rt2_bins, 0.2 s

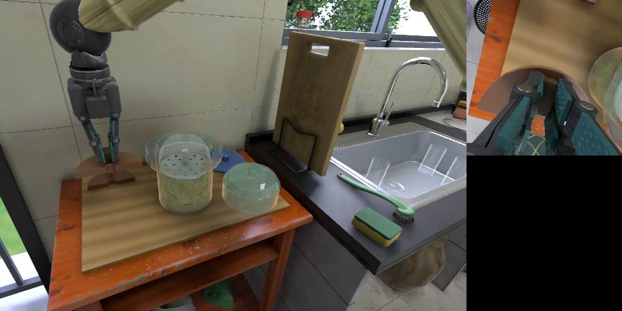R 758 -63 187, 5 -2 -100, -33 -94 0, 14. Camera 253 117 463, 56 -66 -50, -74 -67 7

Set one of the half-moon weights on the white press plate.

0 128 109 160 127 129 126 255
